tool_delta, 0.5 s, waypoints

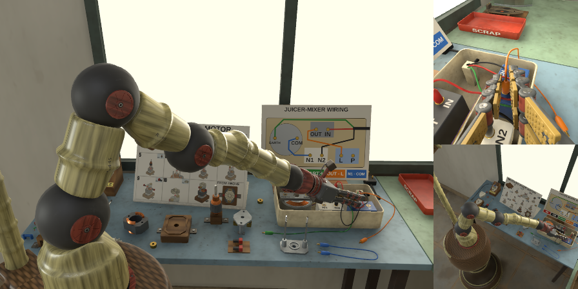R 445 698 1009, 86 45 24, 29 -3 -96, 10. Base. Camera 792, -1 44 90, 100 2 0

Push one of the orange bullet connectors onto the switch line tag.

R497500501501498500515 B500500500
